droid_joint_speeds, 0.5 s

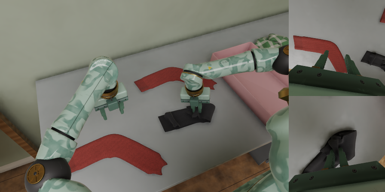R joints 108 23 -114 87 -111 100 -109, 517 -155 24, -16 -19 -97, -62 -74 25, 14. L joints 97 34 -74 86 131 -130 97, 574 191 145, -1 0 -100, -2 -100 0, 52. Torso joints 225. Base. Camera 161 255 750, 56 -26 -78, -43 -90 -1

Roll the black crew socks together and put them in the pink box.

[0.01, -0.07, -0.05, -0.09, 0.04, 0.09, -0.09, 0.96, 0.00, 0.00, 0.00, 0.00, 0.00, 0.00, 0.00, 0.53, 0.000, 0.000, 0.000, 0.000]
